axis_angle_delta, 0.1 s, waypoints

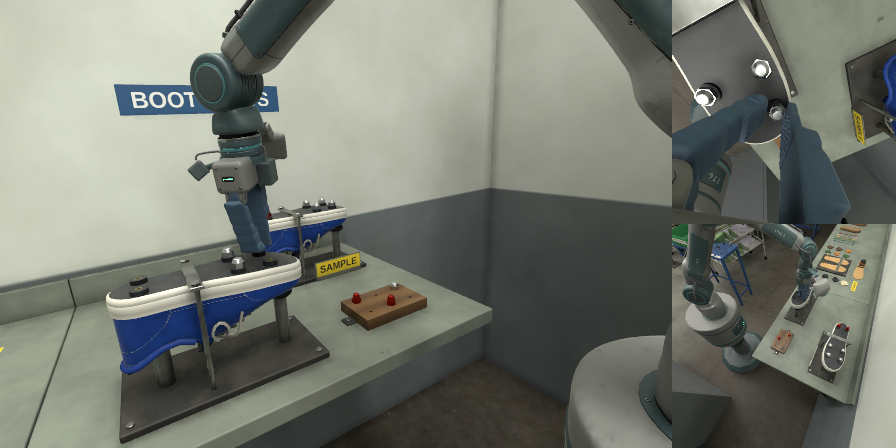R 596 161 192, 10 -12 -99, 61 -77 16, 21. Camera 88 420 353, 74 -63 -25, -66 -75 -7

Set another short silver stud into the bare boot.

position: 0.4 0.2 0.6; rotation: -0.03 -0.04 1.00 25.5
